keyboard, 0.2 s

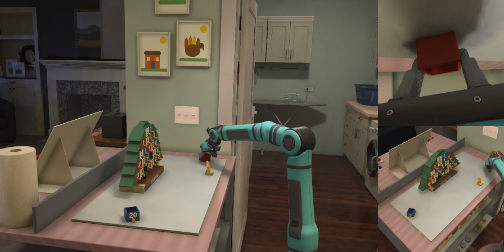R 108 595 2133, -28 75 60, -91 0 -42, 50. Base. Camera 638, 0 19 98, 100 -2 0

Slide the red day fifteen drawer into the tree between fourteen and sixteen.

> r7 w1 x6
